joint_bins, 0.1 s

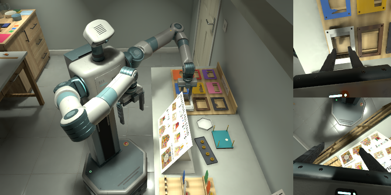R joints 112 22 -83 132 -64 88 -70, 359 -45 337, 0 0 -100, 0 100 0, 128. L joints 60 97 -82 135 77 -73 -5, 322 493 84, 0 0 -100, 71 71 0, 43. Torso joints 741. Base. Camera 1036 -586 1227, -54 52 -67, 71 71 -3

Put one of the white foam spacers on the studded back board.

128 128 128 128 128 128 128 255 126 129 125 127 125 133 127 85 128 128 128 128
